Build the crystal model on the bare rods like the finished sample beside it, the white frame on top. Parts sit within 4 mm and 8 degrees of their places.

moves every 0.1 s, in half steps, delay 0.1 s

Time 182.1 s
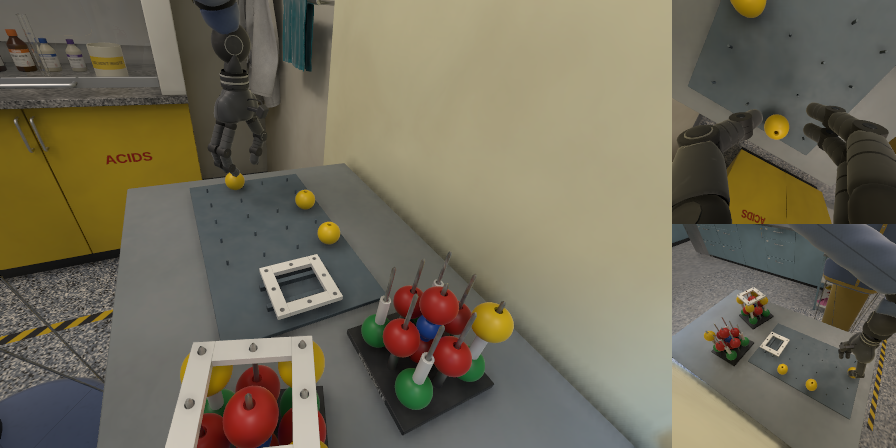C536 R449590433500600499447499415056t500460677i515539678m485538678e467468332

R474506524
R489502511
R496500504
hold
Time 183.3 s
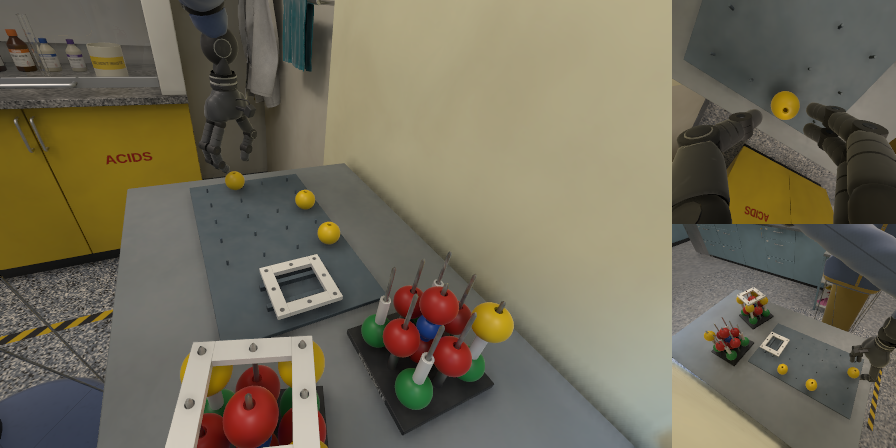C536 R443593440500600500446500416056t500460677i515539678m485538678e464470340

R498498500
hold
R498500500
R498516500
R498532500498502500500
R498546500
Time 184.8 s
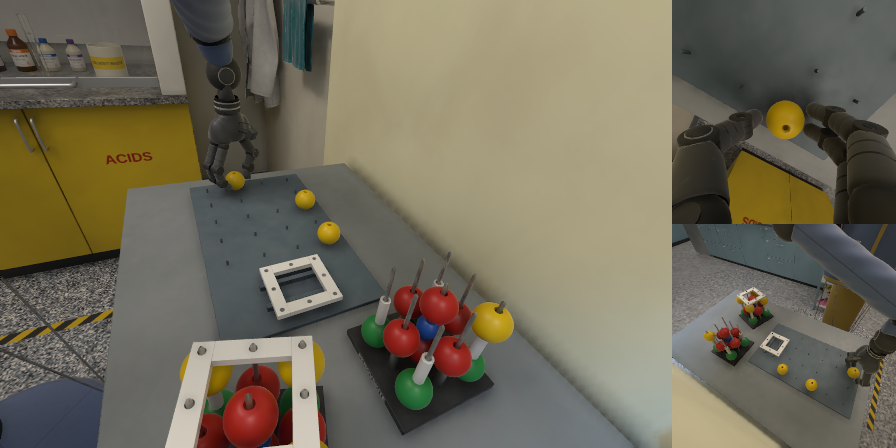C536 R443606440500600500445500416056t500460677i515539678m485538678e465479342

Rt500512500i500489500m500488500
Rt500500499i500501500m500501500
Rt500503498i500500499m500498498
Rt500507497i500497499m500495498
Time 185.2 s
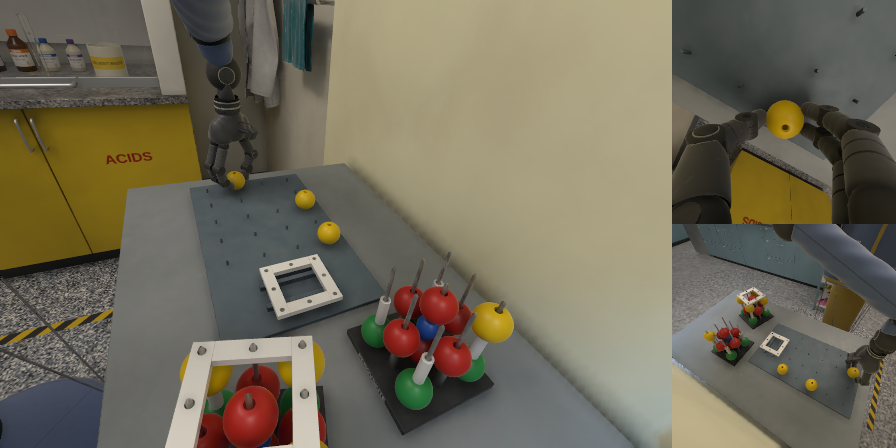C536 R443606440500600500445500416043t500466677i515531678m485532679e465479342

R496488500t500508498i500495499m500494498
R496470500t500509498i500493499m500492499
R505448492
R518430473t500509498m500491498
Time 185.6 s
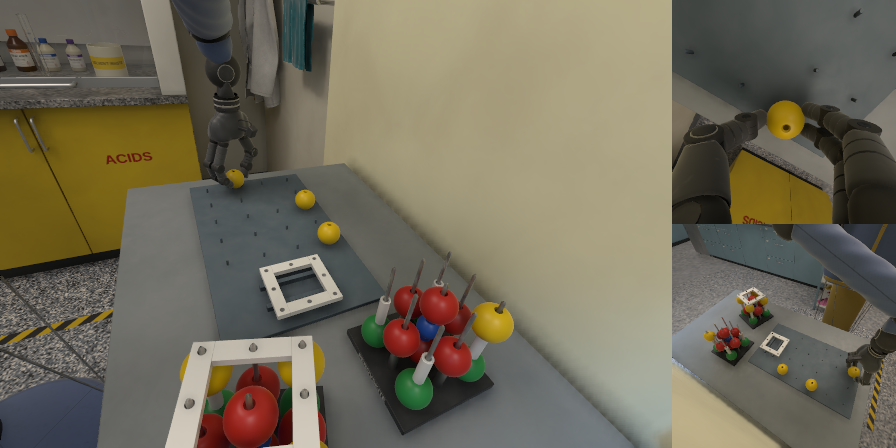C536 R443604440500600500445500416042t500468676i515532678m485533678e465478342

R538426447e517448438
R558440421
R571456406
R576466400500502500500
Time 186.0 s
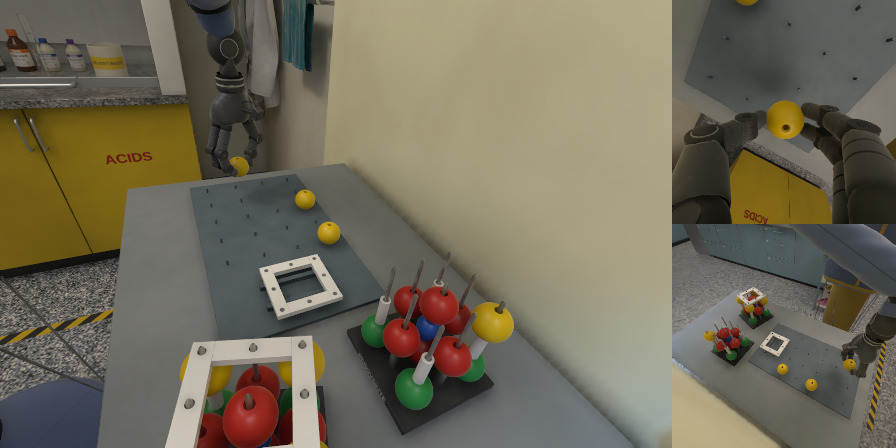C536 R450590430500600500445500416041t500468676i515531678m485532678e469468329

R575468402
R575470402e522478396
R573470402498502500500e516478400
R573468402e512480401
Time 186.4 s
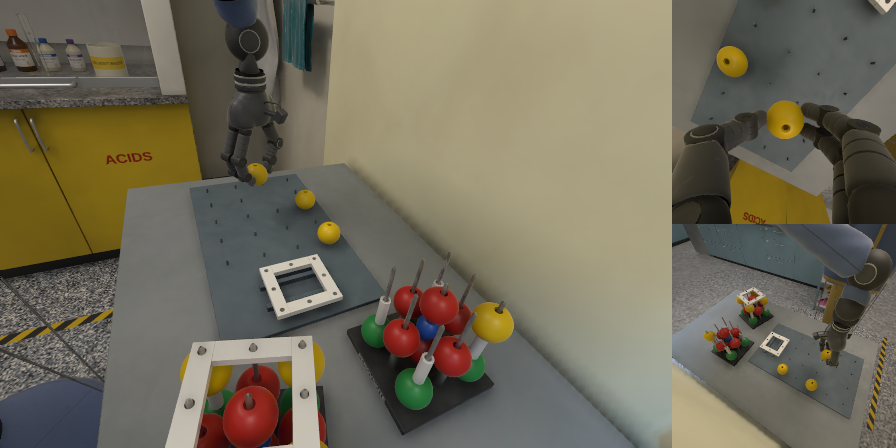C536 R467584409500600501444501417041t500468676i515531678m485532678e475463305

R573470402e508484401
R576470400e504486403
R574470400498502500500e501488406
R575468402e499490408
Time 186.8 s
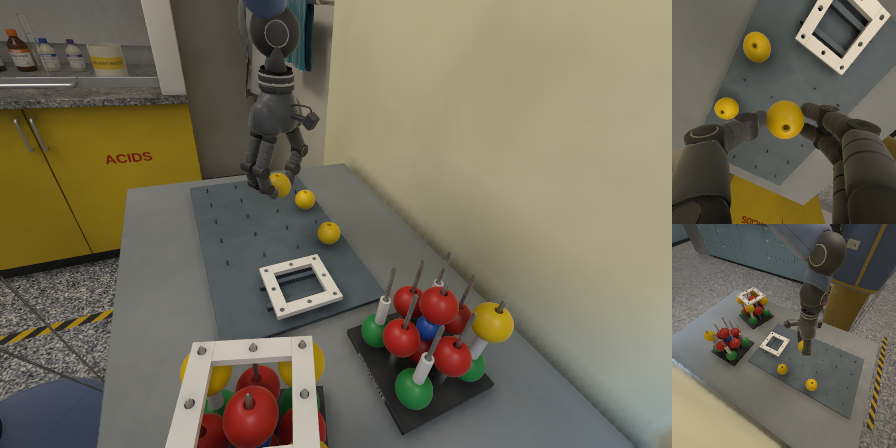C536 R481579390500600501444500417041t500468676i515531678m485532678e477458284

R575468402e491478414
R575468402500502500500e480456425
R573468404e479462431
R573466402e483480431
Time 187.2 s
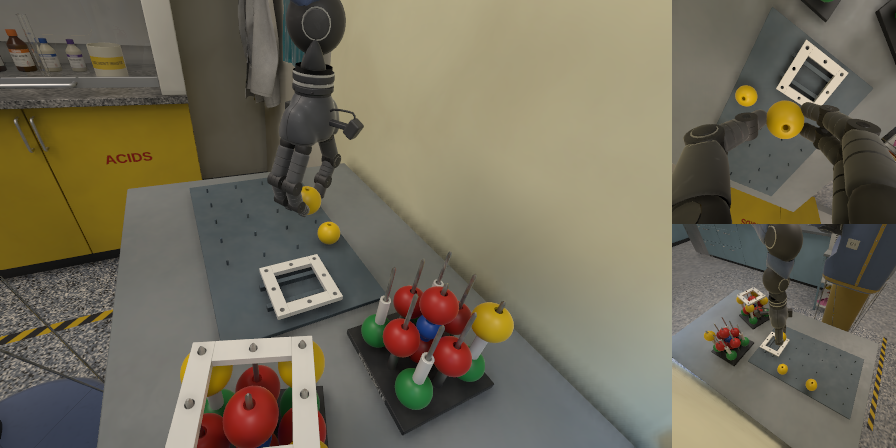C536 R499572366499600501443500418041t500468676i515531678m485532678e474452265

R574470400498502498500e487494433
R576468400e487496437
R573470404e487496443
R569468408e488496451
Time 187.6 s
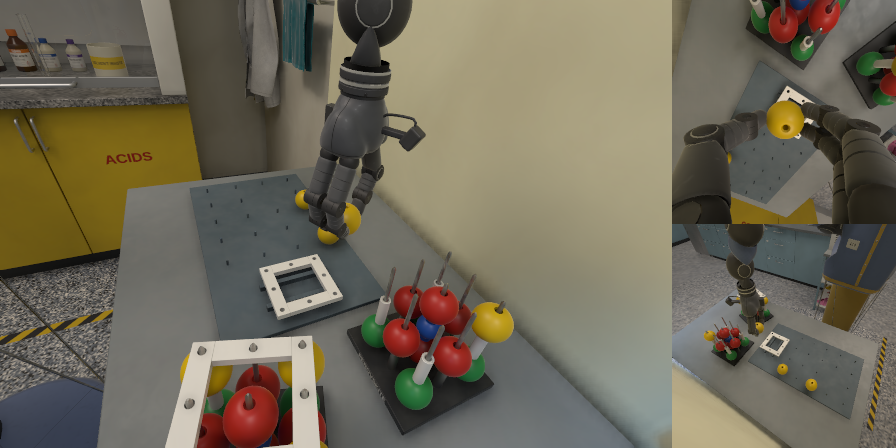C536 R516566345500600501442500419041t500468676i515531678m485532678e470449249

R558474423500502500500e491500463
R542480443
R523486466
R511490485498500498500
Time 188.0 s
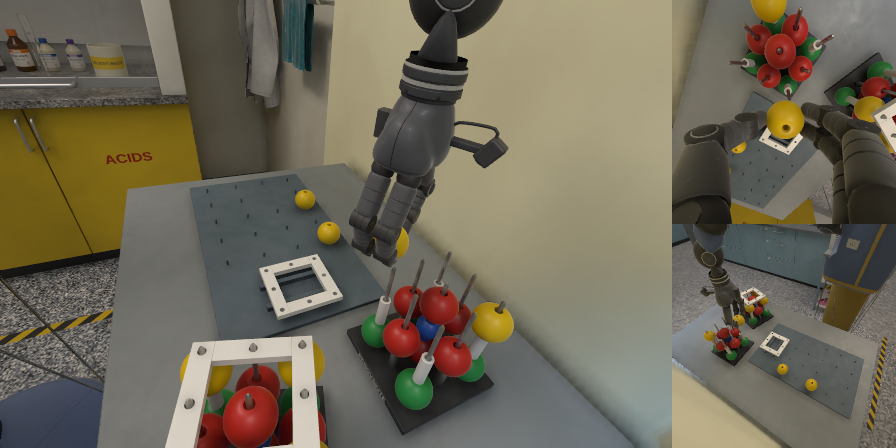C536 R529561328499600501441500419041t500468676i515531678m485532678e468448240

R502496494
hold
hold
R498496500
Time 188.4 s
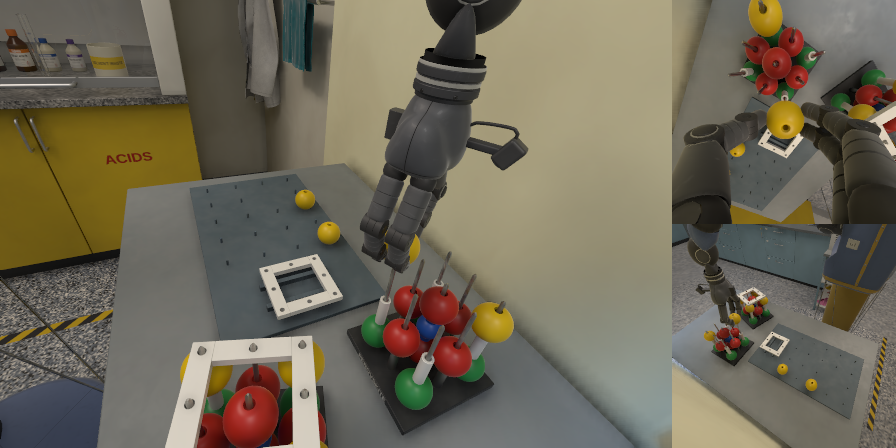C536 R530561326500600501441500419041t500468676i515531678m485532678e467448239

hold
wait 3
R496496502
R494496502
hold
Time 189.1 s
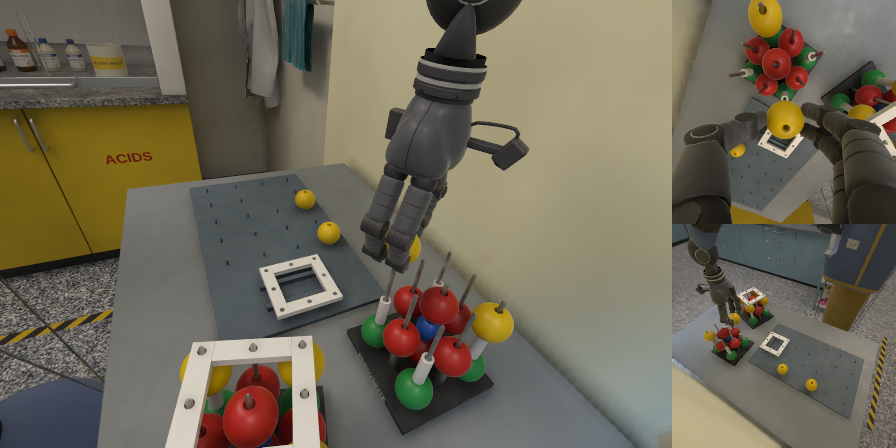C536 R531561326500600500441500419041t500468676i515531678m485532678e467448239

R496496502
hold
hold
R498506500498500498500
R500518498496502498500
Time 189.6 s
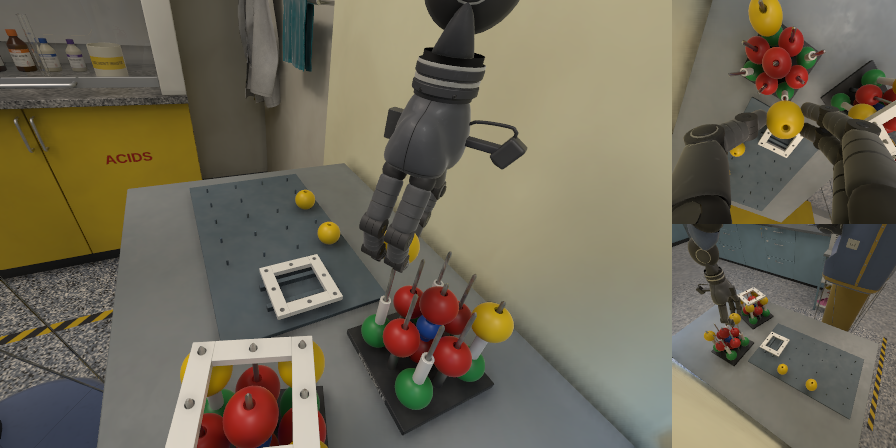C536 R530561326500600500441500419041t500468676i515531678m485532678e467448239

R500528500496502498500
R500534502
R496548502
R496564502
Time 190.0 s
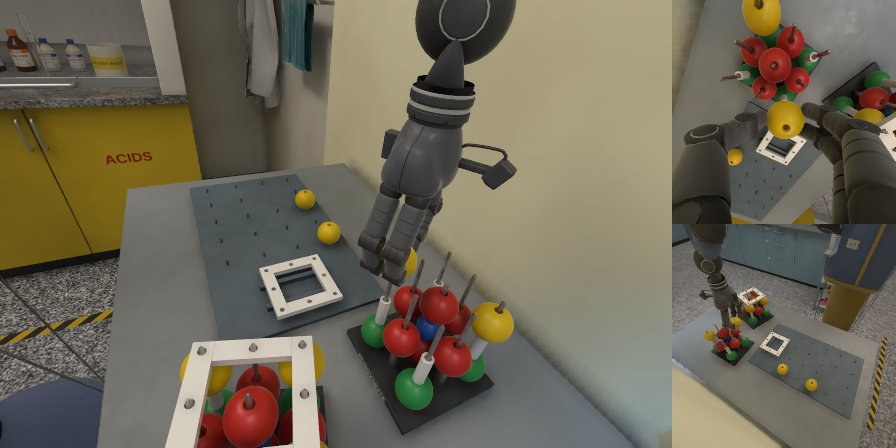C536 R531567326501600498440499420041t500468676i515531678m485532678e469450241

R498562502e515532507
R498546500e511524507
R496518502e506514504
Re504510500
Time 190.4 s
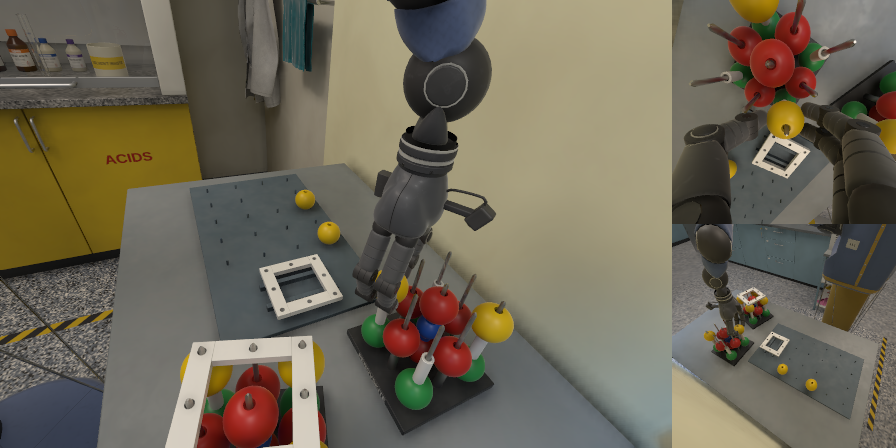C536 R531580326500600498440499420041t500468676i515531678m485532678e471456242

hold
Ri500493498
R498498500t500506499i500495499m500494499
Rt500502500i500498500m500498500
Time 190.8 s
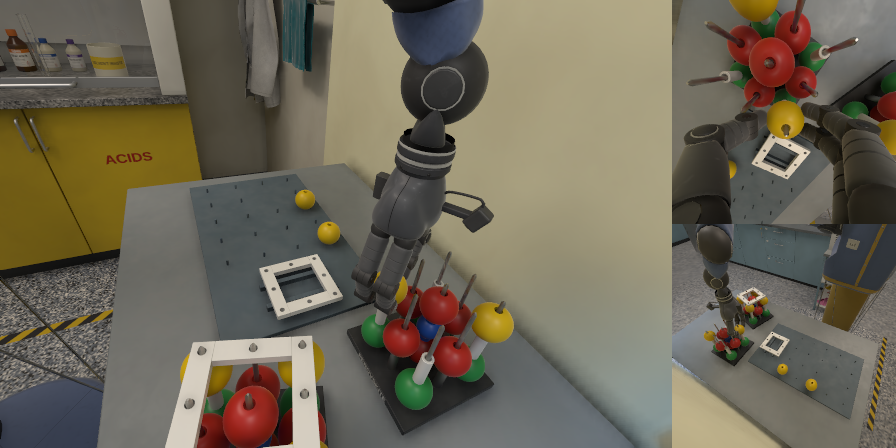C536 R531580326501600498440499420041t500468676i515531678m485532678e472456241

R498494500t500499500i500501500m500501500
Rt500498500i500502500m500502500
R496488502t500497500i500504500m500503500
R496470502t500496500i500505500m500504500
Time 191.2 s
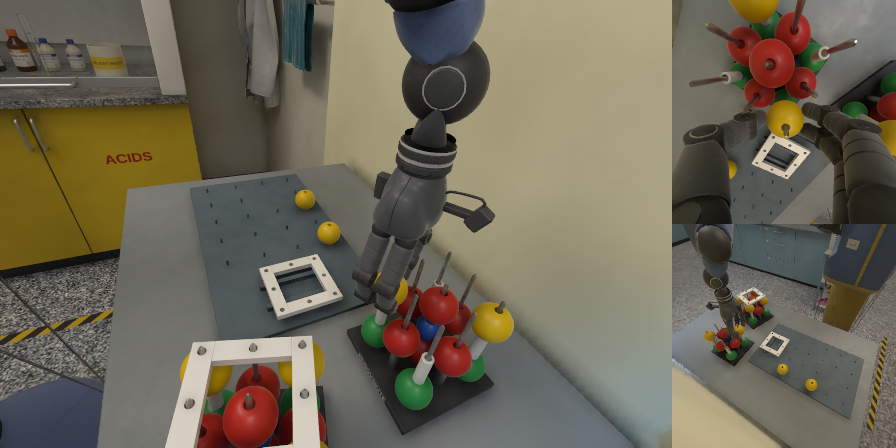C536 R531580325501600498440499420045t500466677i515533678m485534678e472456241

R494450506t500495500i500506500m500505500
R486434529500506500500
R474436558500516500500
R463468589500524500500
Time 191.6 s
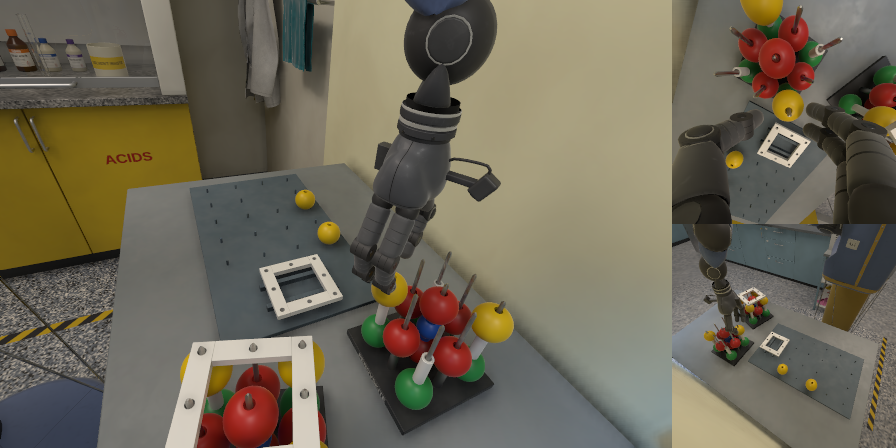C536 R529569329501600499438499422055t500461677i515538678m485539678e470452242

R456506610500528500500t500499500e520510577
R453530616500530500500e525522586
R453534616500532500500e525530586
R451534614502532500500e523534584
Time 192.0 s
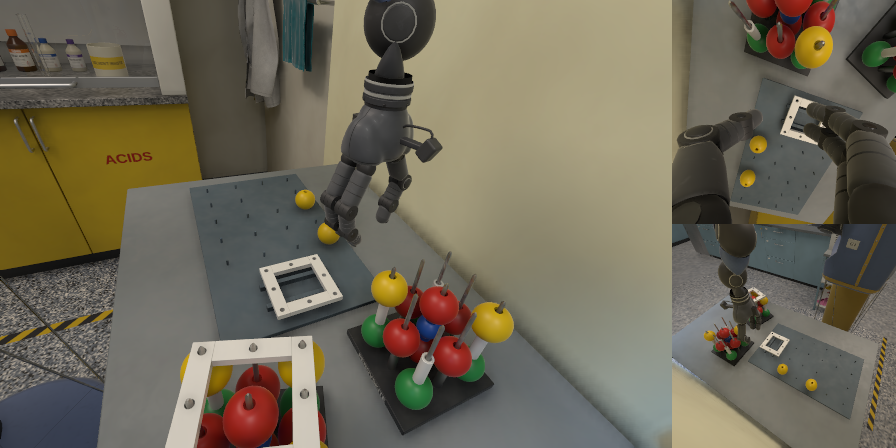C536 R521571352501600498423499436057t500460677i515539678m485539678e473452256

R451532616502532500500e519536589
R451532616502530500500e515538591
R451534618502530500500e513542593
R453534616502530500500e509542594
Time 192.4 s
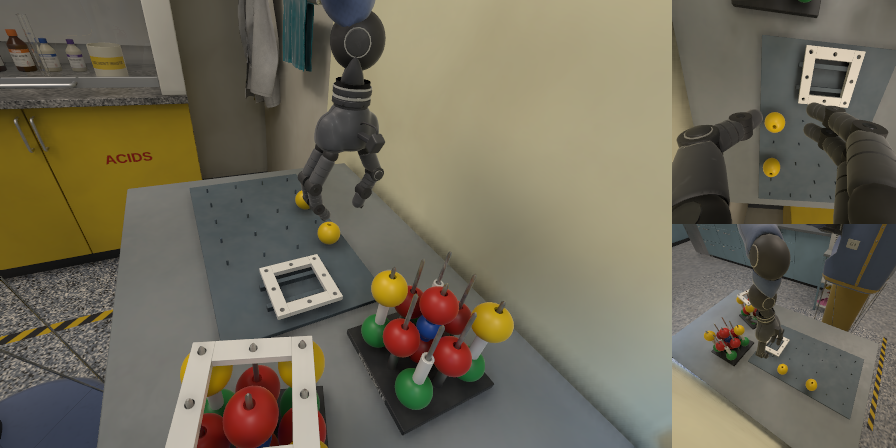C536 R511579376500600498410499456057t500460677i515539678m485539678e477459276

R453532614502532500500e504538596
R453532614502532498500
R451532614502530498500
R453532612502530500500e486530603
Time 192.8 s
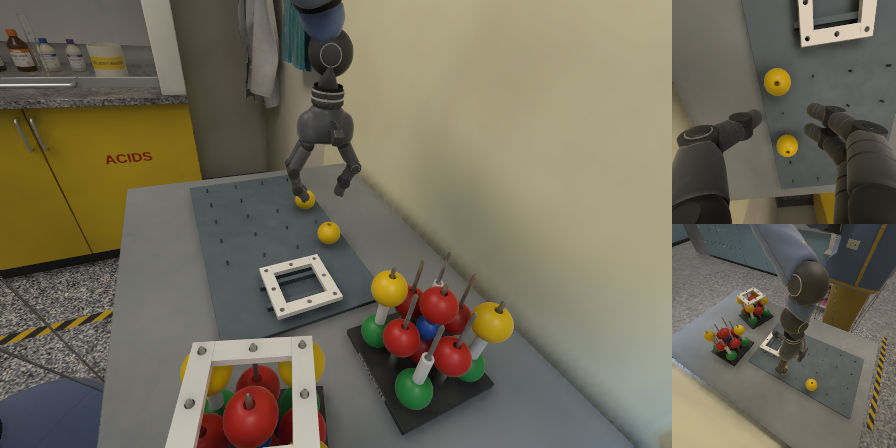C536 R502586400500600499403500478057t500460677i515539678m485539678e478466297

R458530604502528500500e478512600
R466520581502520500500e482514576
R474512554502514500500e490520549
R486506527502508500500
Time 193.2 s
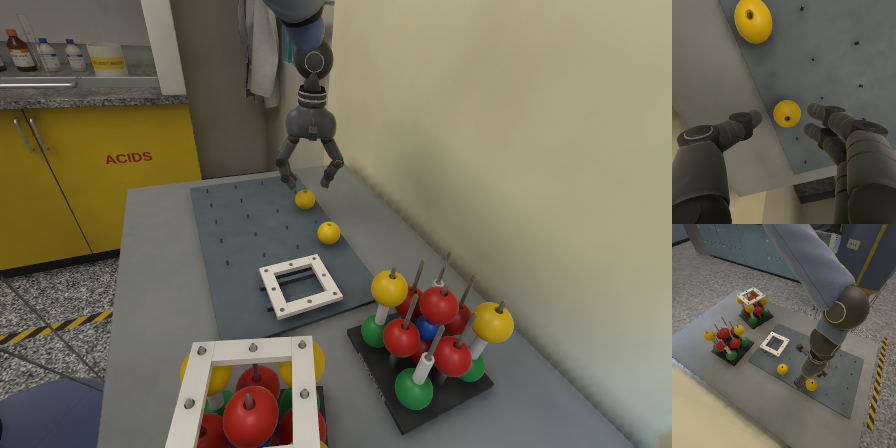C536 R494592420500600499400500495057t500460677i515539678m485539678e474470317

R495502512
R496498506
hold
hold
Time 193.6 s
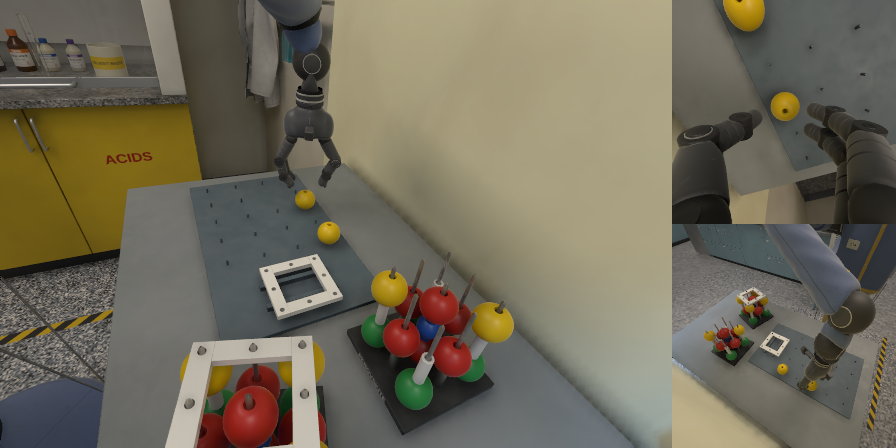C536 R493593423500600500400500498057t500460677i515539678m485539678e473471320

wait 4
R498498500
hold
hold
R498498500
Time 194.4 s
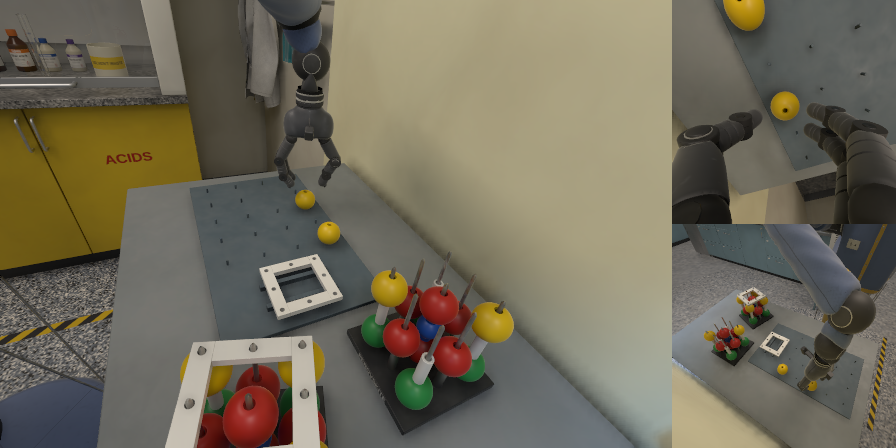C536 R493593422500600500400500498057t500460677i515539678m485539678e473471320

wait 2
R496514500500502498500
R496532502
R498548502
R498550502
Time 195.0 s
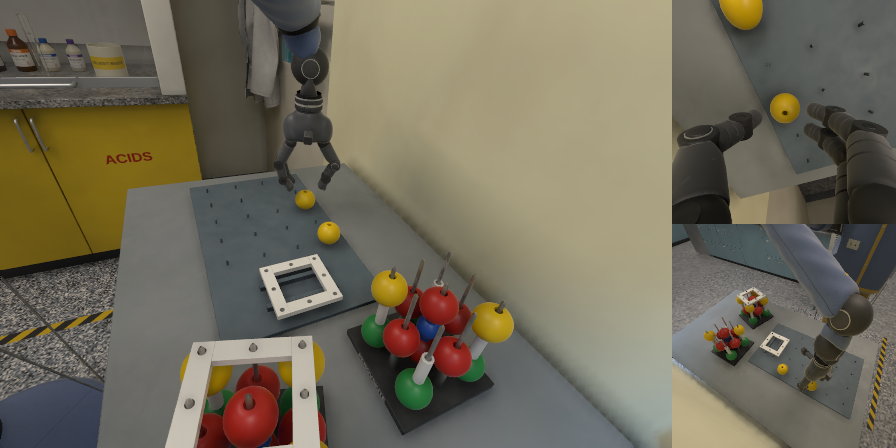C536 R493596422500600500400500499057t500460677i515539678m485539678e474474321

R496542500
R498528500
R498514498
hold
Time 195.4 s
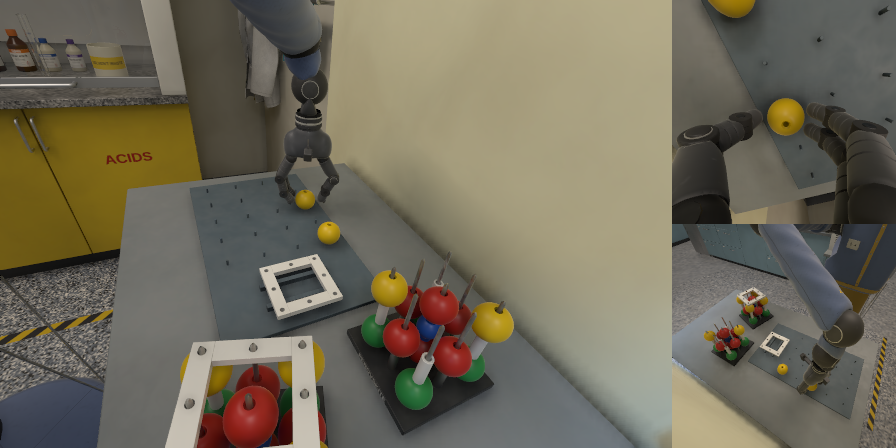C536 R493605423500600500400500498057t500460677i515539678m485539678e475480322

hold
hold
Rt500508500i500492500m500491500
Rt500512500i500488500m500488500
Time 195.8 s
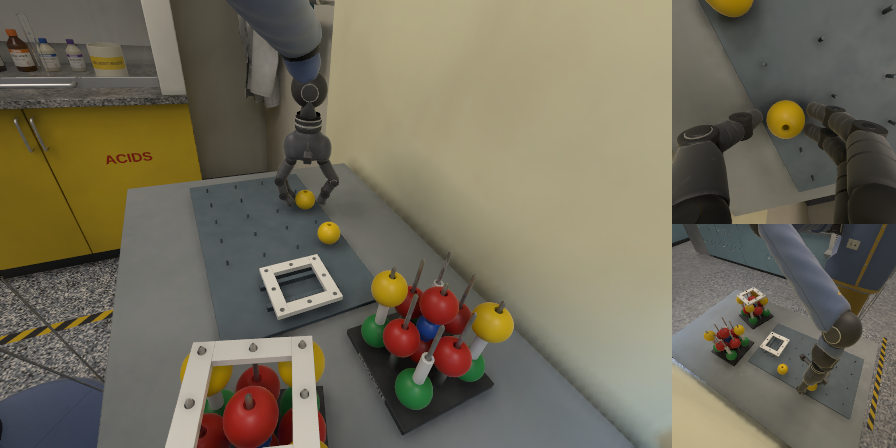C536 R493606422500600500400500498056t500460677i515539678m485539678e475480322

Rt500512500i500488500m500488500
Rt500500499i500501499m500500499
Rt500503498i500500499m500498498
Rt500507497i500497498m500495497
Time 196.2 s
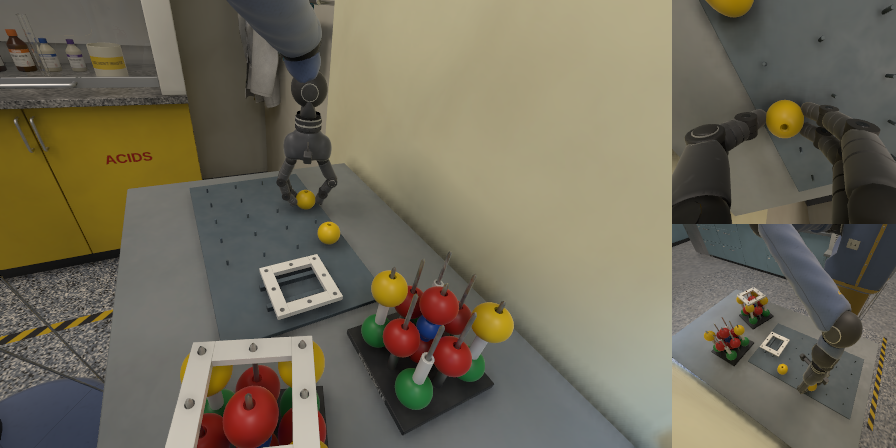C536 R493606422500600500400500498044t500466677i515532678m485533679e475480322

R496488502t500508498m500494498
R496468502t500509498i500494499m500491499
R501444490500502500500e497468490
R510424471i500494499e500454470
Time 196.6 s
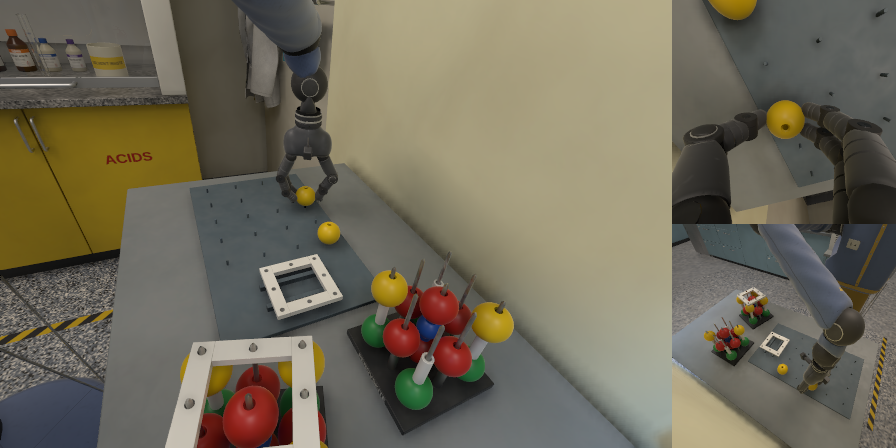C536 R493602422500600500400500499042t500467676i515531677m485533678e475479321

R522418444500504500500t500509498m500491498e506452443
R531428415500508500500e512458419
R540440395500510500500
R543448388500508502500
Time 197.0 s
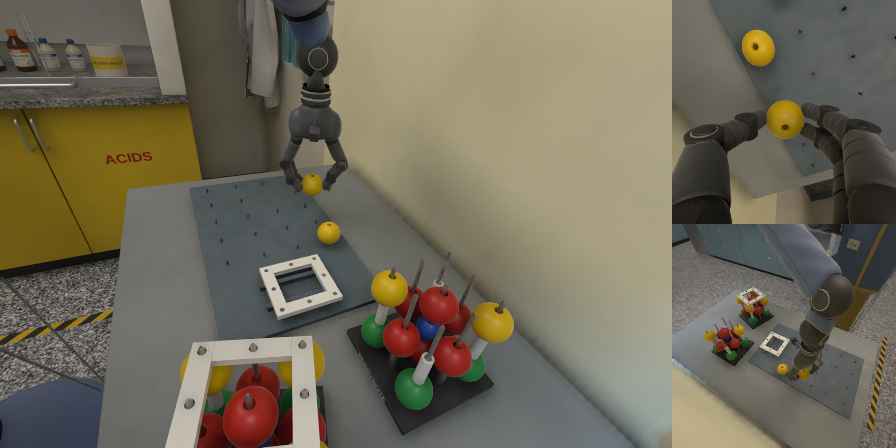C536 R499587408501600501400501503042t500467676i515531678m485532678e476468309

R543452388498508502500
R544452390498510500500e503474406
R544450390498510500500e495462410
R541450388498508500500e483446417
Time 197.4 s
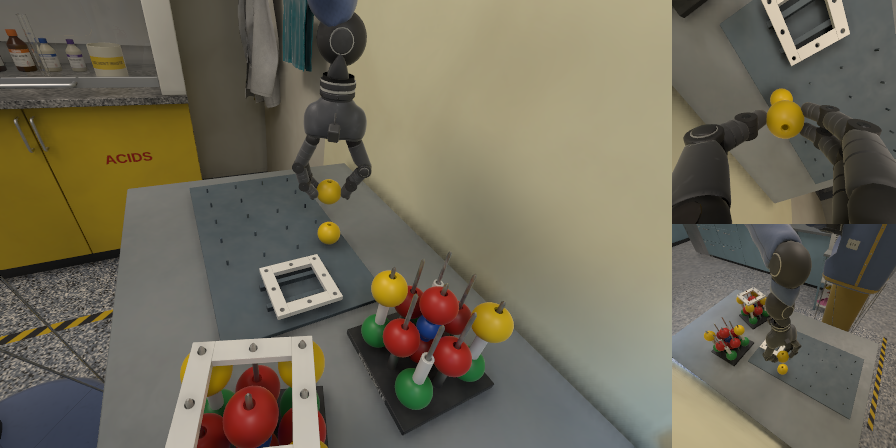C536 R508578385501600501400501510042t500467676i515531678m485532678e478462286

R543450386498508500500e481452417
R543450388498510500500e485470415
R543452388500510502500e487482415
R545456386500508500500e485486417
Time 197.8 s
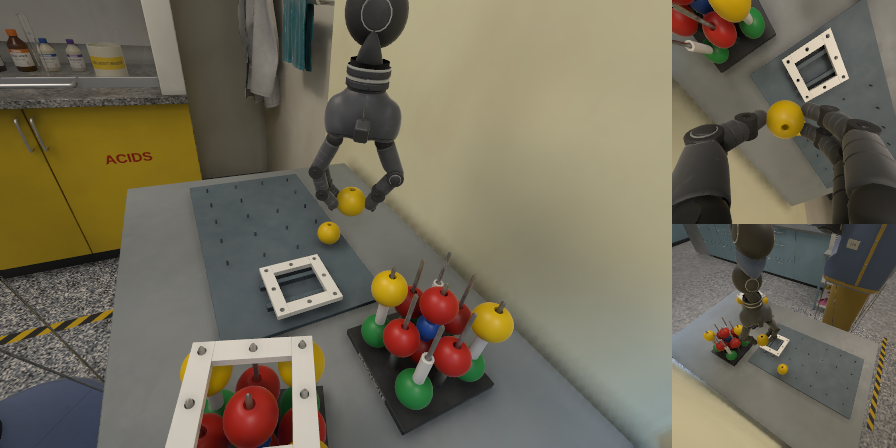C536 R518567361500600501401500516042t500467676i515531678m485532678e474452266

R545462384498508500500e484492421
R543468384498510500500e484496425
R545476382498510500500e484502427
R547484380498510500500e487508431
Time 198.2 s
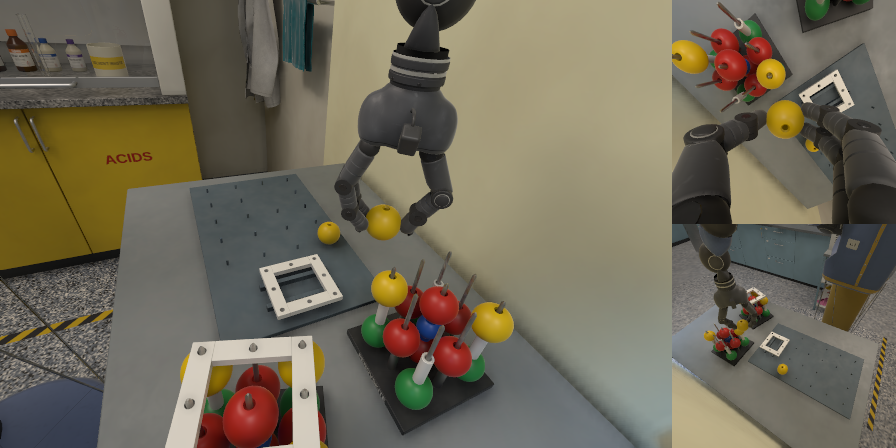C536 R528561336500600501403500522042t500467676i515531678m485532678e470449247

R545494384498510500500e487512437
R543500386498510498500e487514441
R535500405498508498500e490514453
R527500430e494512468
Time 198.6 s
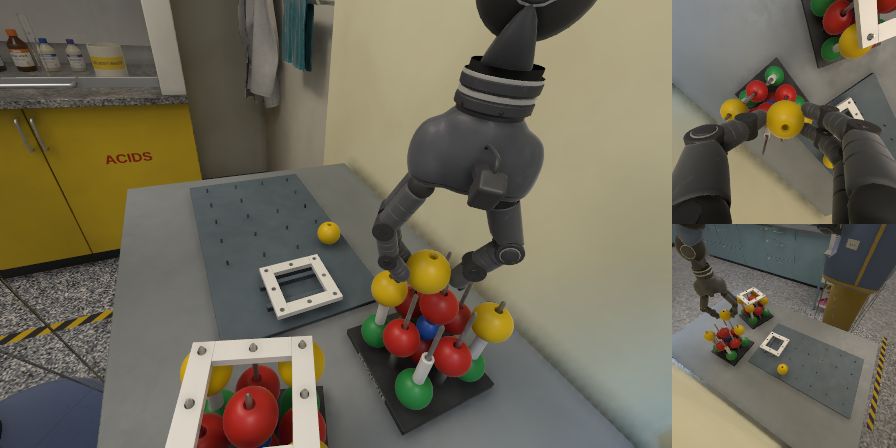C536 R538560311500600501404500529042t500467676i515531678m485532678e466450232

R515498461500504500500e499508486
R507498481
R502496494
R498496498498500498500
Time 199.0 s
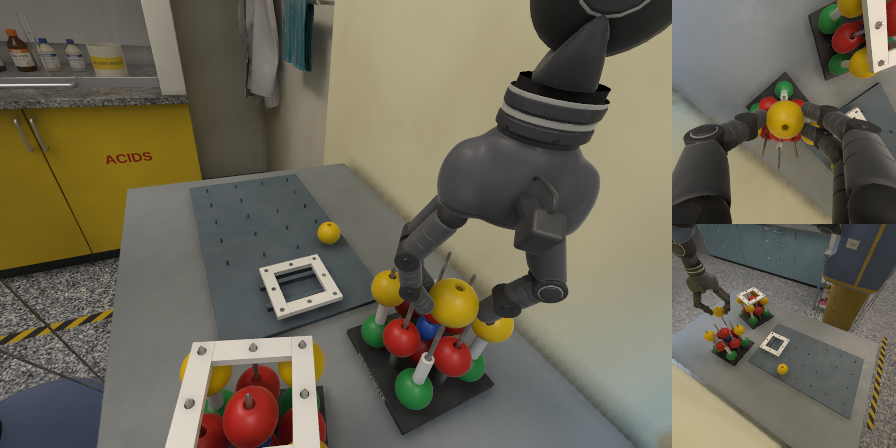C536 R541561303500600501405499531042t500467676i515531678m485532678e464451227

hold
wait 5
R496496502
hold
R496496502
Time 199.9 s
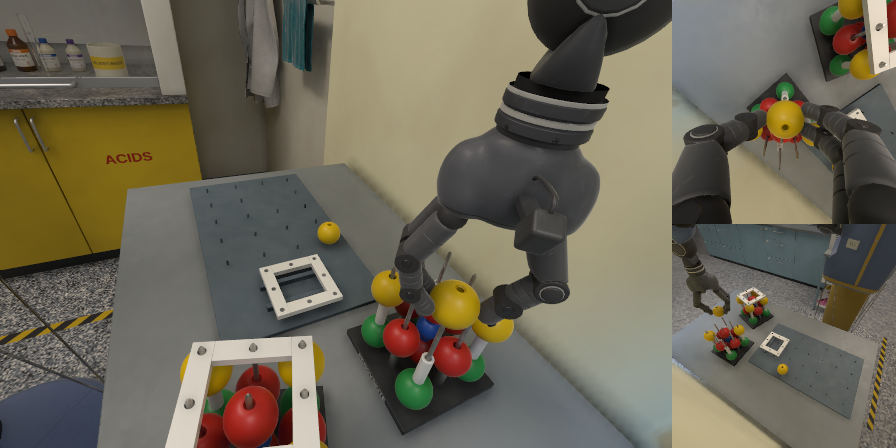C536 R541561303500600500405500531042t500467676i515531678m485532678e464451227

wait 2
R496506502
R496514500
R496520500
R496522500
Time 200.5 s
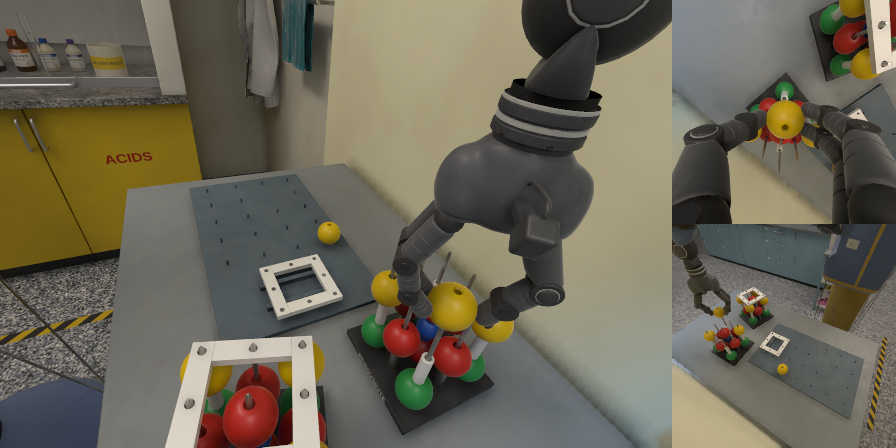C536 R541562303500600500405500531042t500467676i515531678m485532678e465452227

R496528500
R496536502
R496548502
R496558502
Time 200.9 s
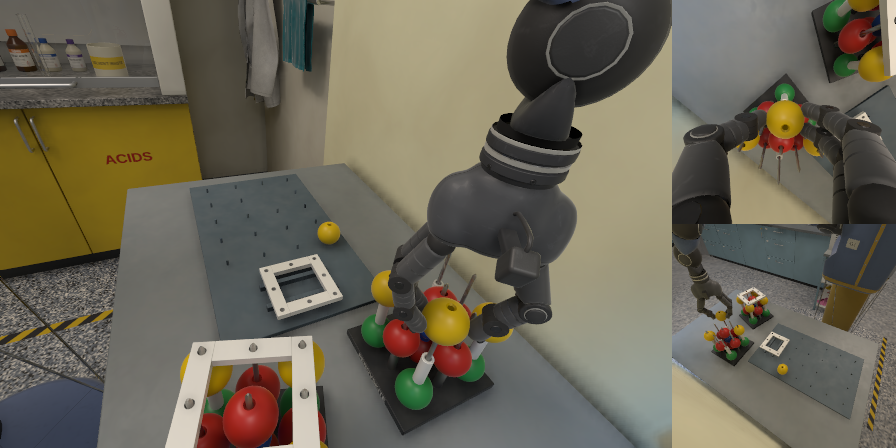C536 R541569303500600500405500531042t500467676i515531678m485532678e466455226

R496550502
R498534502e511518509
R498512502
R496500502
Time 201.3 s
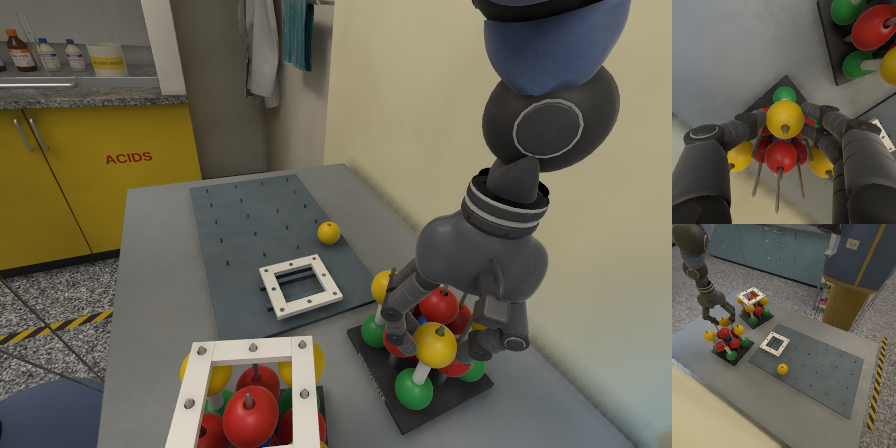C536 R541580303500600500405500531042t500467676i515531678m485532678e468461227

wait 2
Rt500507498i500496499m500493498
R496496502t500502500i500499500m500498500
R496494502t500499500i500501500m500501500
R498490502t500498500i500502500m500502500
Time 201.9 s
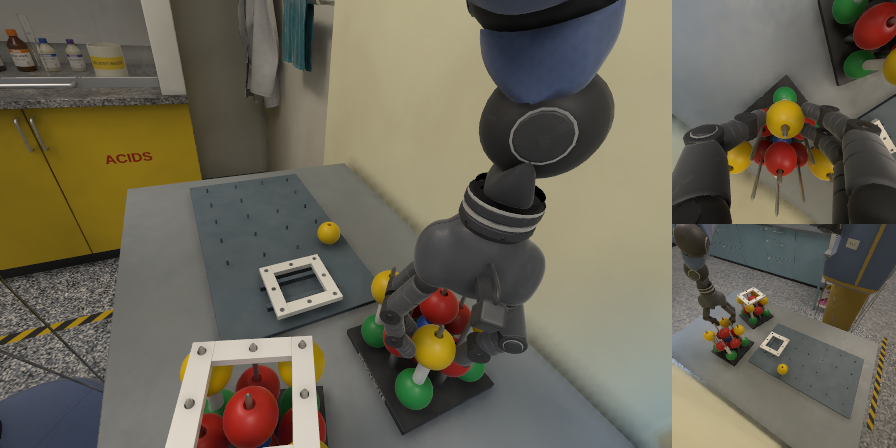C536 R541580303500600500405500531042t500467676i515531678m485532678e468460227

R498470502t500497500i500504500m500503500
R496446502t500496500i500505500m500504500
R494418506t500495500i500505500m500505500
R489404517i500504500
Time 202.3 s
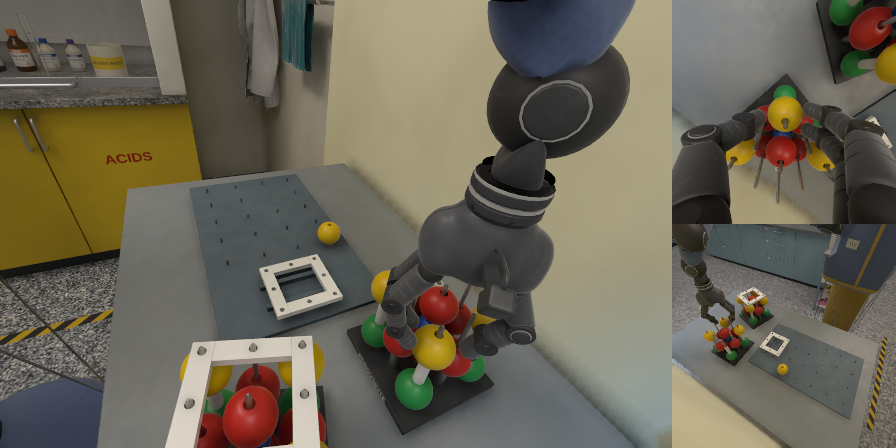C536 R541575303500600500405500531049t500463676i515535678m485535678e467458226

R478416552498506500500e497460538
R463448589498512502500e509472560
R457480616498514502500e520490571
R455506620500514500500e526506572
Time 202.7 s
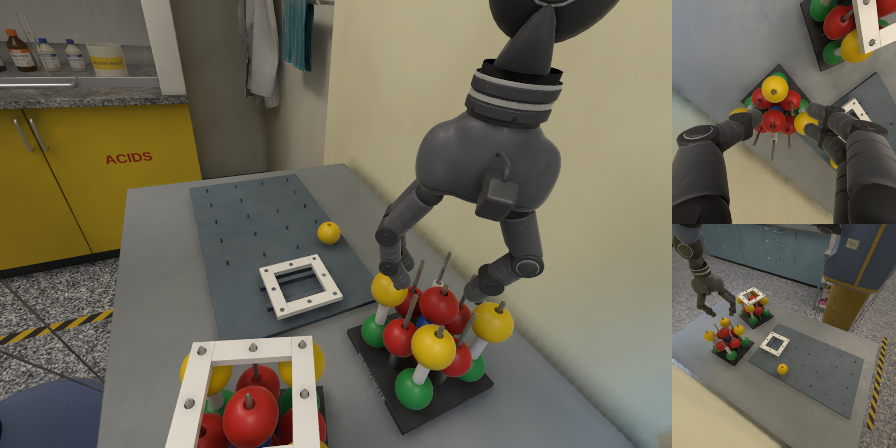C536 R537559313500600500406500535056t500460676i515538678m485539678e466450232

R455528616500514500500e528518570
R455538612502514500500e528526572
R455548610502514500500e528530574
R456554608502512500500
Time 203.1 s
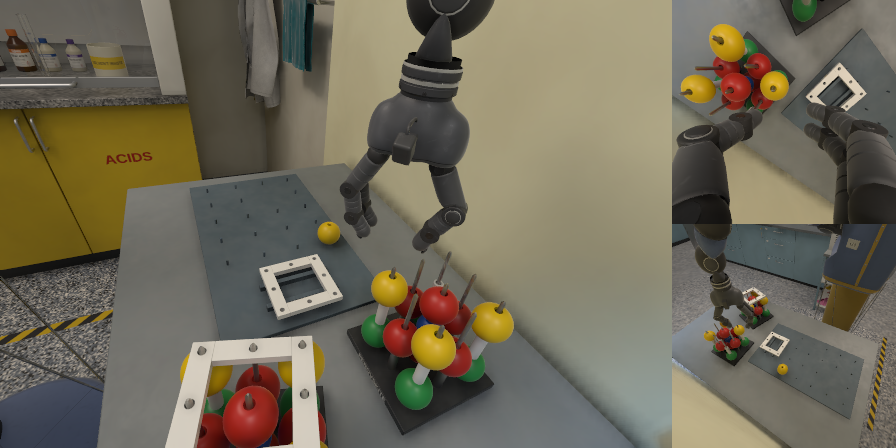C536 R528564337500600500411500545056t500460676i515538678m485539678e471451247

R458556608502512500500
R458558606500512500500
R458558606500512500500e521542587
R458558606502512500500e517542587
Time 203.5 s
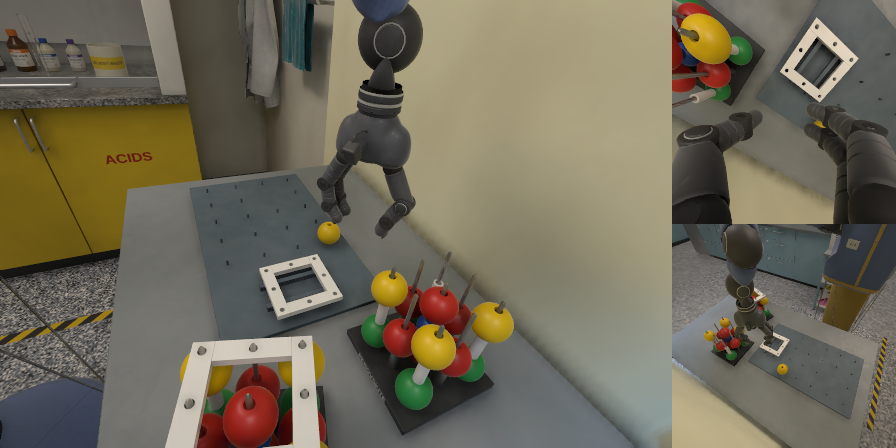C536 R520576360500600499415500553056t500460676i515538678m485539678e476459265

R458556602502512500500e515546583
R461552593502512500500e512548577
R472540574502510498500e507538564
R480526550
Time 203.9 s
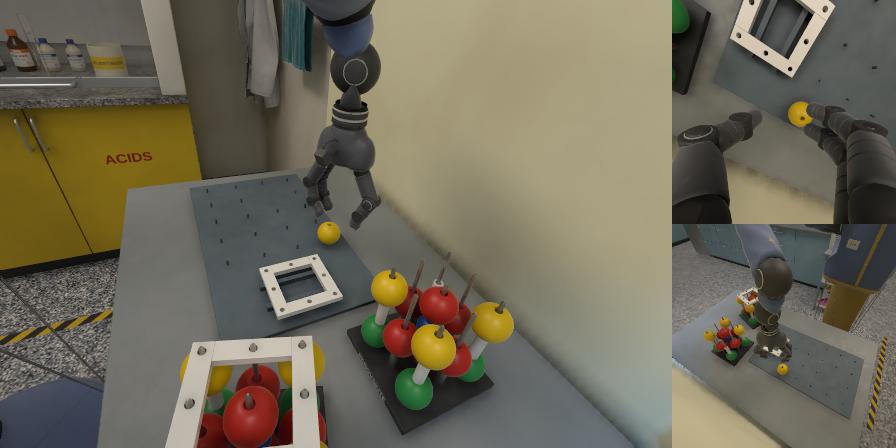C536 R512589381500600500420500560056t500460676i515538678m485539678e479467283

R486512527502502500500
R493502511
R496498504
hold
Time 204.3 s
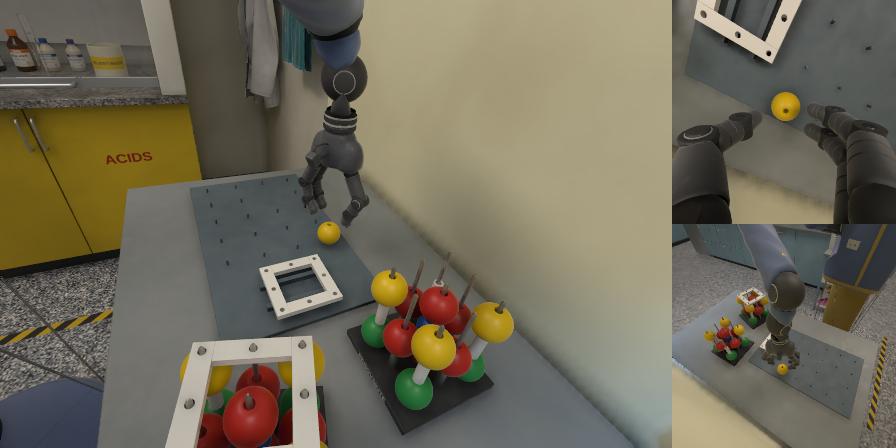C536 R509593388500600500422500563056t500460676i515539678m485539678e480470289

hold
R496498502
hold
hold
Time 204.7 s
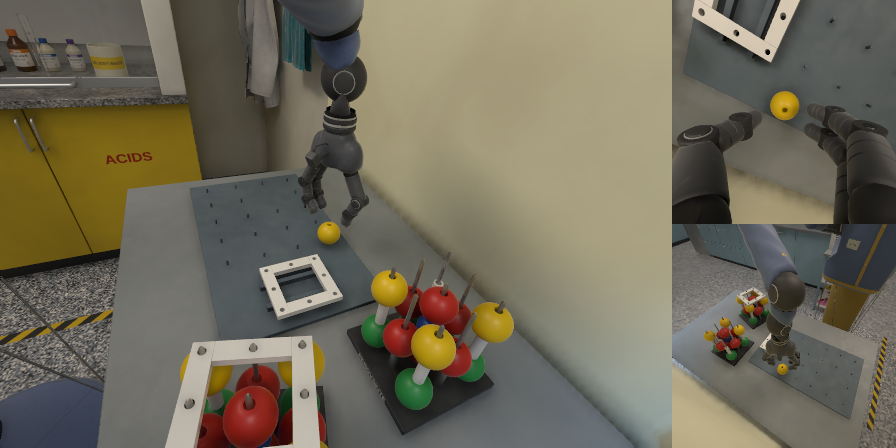C536 R509593389500600500422500563056t500460676i515539678m485539678e480470289

hold
hold
hold
R498498500
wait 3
R498514500
R498532500498502498500
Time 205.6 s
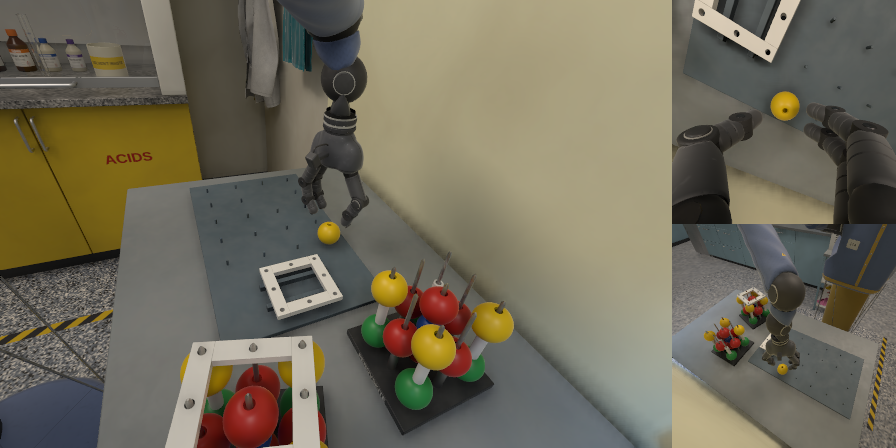C536 R509593389500600500422500563056t500460676i515539678m485539678e480470289

R498548500
R498550502
R498540500
R498528500
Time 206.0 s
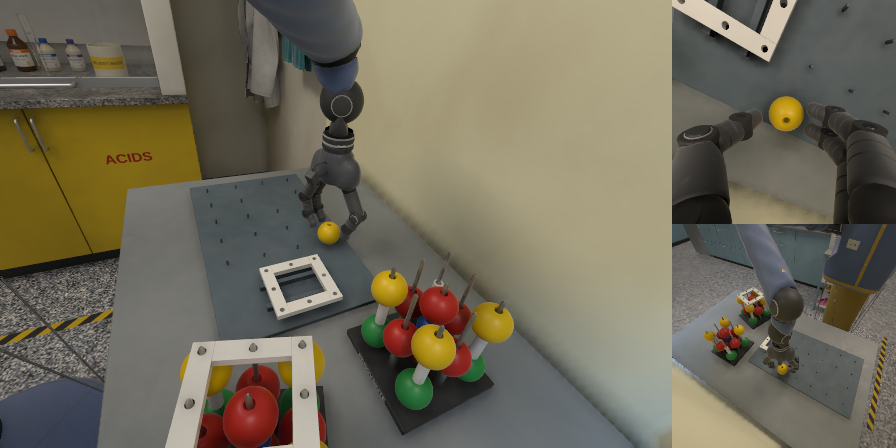C536 R509603389500600499423501563056t500460676i515539678m485539678e481476291

R496514500e502512504
Re500504504
R498496500
hold
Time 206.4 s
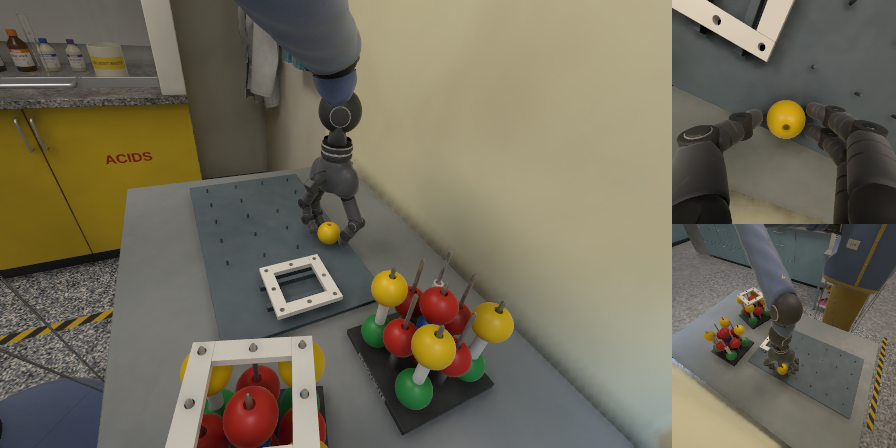C536 R509606388501600500422501563056t500460676i515539678m485539678e481478291

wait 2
Rt500508500i500492500m500491500
Rt500512500i500488500m500488500
Rt500512500i500489500m500488500
Rt500499500i500502500m500500499
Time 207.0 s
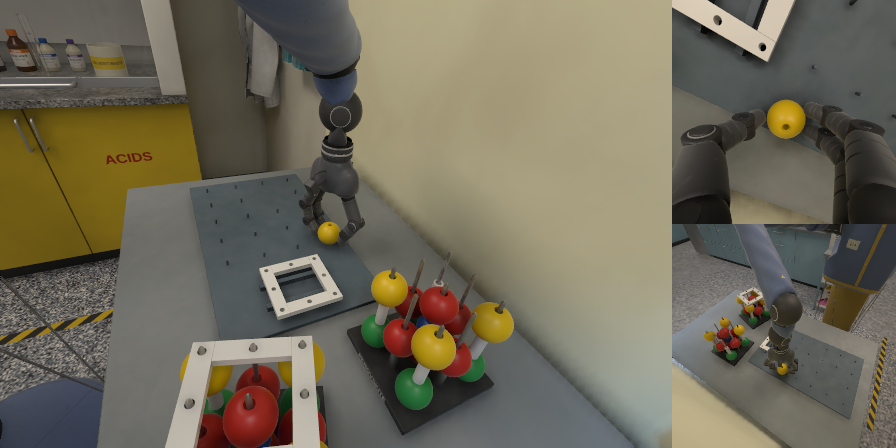C536 R509606388501600500422501563044t500466676i515533678m485533679e481478291

Rt500502498i500500499m500498498
Rt500506497i500497498m500495497
R498488502t500508497i500495498m500494498
R496470502t500509498i500493499m500492499
